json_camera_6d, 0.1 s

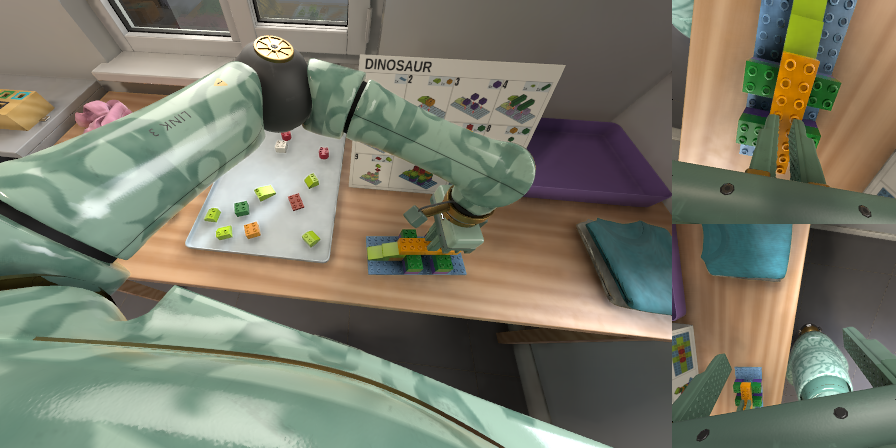R 558 11 168, 0 49 87, 24 85 -47, 110. L 202 37 468, 0 48 87, 1 -87 48, 12. Base. Camera 507, 0 -49 -87
{"right": {"position": [0.558, 0.011, 0.168], "rotation": [0.970, -0.215, 0.116, 0.245, 0.847, -0.472], "gripper": 0.110}, "left": {"position": [0.202, 0.037, 0.468], "rotation": [-1.000, -0.006, 0.002, 0.006, -0.875, 0.484], "gripper": 0.012}, "base": [0.000, 0.000, 0.000]}

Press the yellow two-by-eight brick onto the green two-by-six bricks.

{"right": {"position": [0.558, 0.010, 0.167], "rotation": [0.970, -0.215, 0.116, 0.244, 0.847, -0.472], "gripper": 0.110}, "left": {"position": [0.203, 0.033, 0.461], "rotation": [-1.000, -0.005, 0.003, 0.006, -0.875, 0.484], "gripper": 0.012}, "base": [0.000, 0.000, 0.000]}
